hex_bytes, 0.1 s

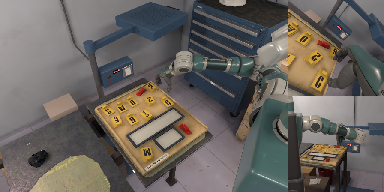R 74 688 791, 0 100 0, -59 0 81, 56, tips 15 11 124, 24 80 126, 6 83 125, -10 40 66, -21 39 60. Camera 808, -3 69 72, 100 4 0

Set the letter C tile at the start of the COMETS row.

7ED8028AC8028008269FD7FF8208018007F28008007CF800800800800800800800
